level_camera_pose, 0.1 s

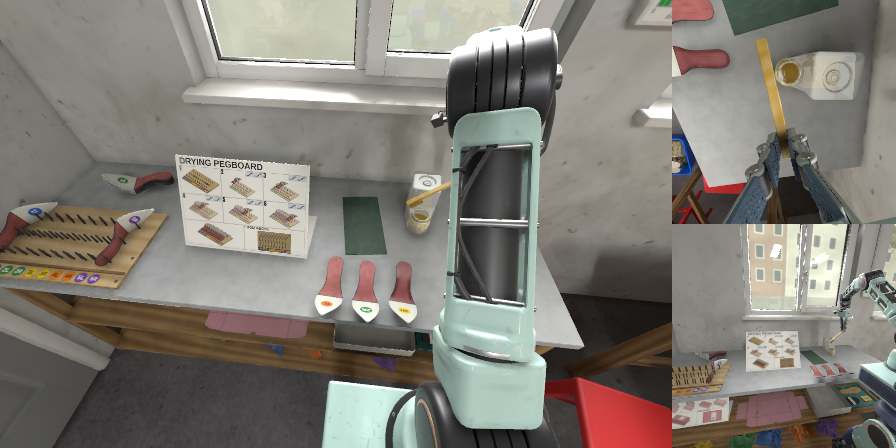R 350 483 606, 17 99 1, -3 -1 100, 13. Base. Head 6 49. Camera 757, 0 75 66, 100 0 0
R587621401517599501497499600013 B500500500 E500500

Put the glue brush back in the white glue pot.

R586621404532595501497500600009 E499500
